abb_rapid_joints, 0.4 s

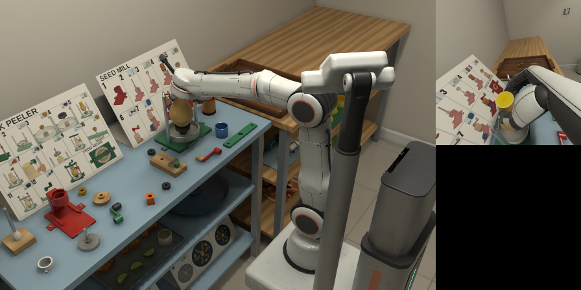R joints -5 1 103 -75 63 125, 700 -113 194, 71 -6 -71, -8 -100 0, 49, tips 21 30 177, 33 99 178, 8 100 178, -14 61 80, -31 60 72. Torso joints 334. Base. Camera -325 853 985, 53 -60 -59, -77 -64 -4
MoveAbsJ [-4.6,1.3,102.9,-74.9,63.3,124.6], vmax, fine, tool0;
g_MoveTo 48.6;
Set_thumb [21.4,29.7,176.6];
Set_index [33.2,99.1,178.0];
Set_middle [8.2,100.2,177.7];
Set_ring [-14.2,61.3,79.7];
Set_little [-31.0,59.5,72.2];
Set_torso [334.4];
Set_base [0.0,0.0,0.0];

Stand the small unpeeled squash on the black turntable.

MoveAbsJ [-4.5,1.8,103.4,-74.9,63.1,125.0], vmax, fine, tool0;
g_MoveTo 33.6;
Set_thumb [24.7,55.8,170.6];
Set_index [32.6,85.3,175.1];
Set_middle [8.0,87.5,173.7];
Set_ring [-14.4,61.7,79.4];
Set_little [-30.3,58.7,72.6];
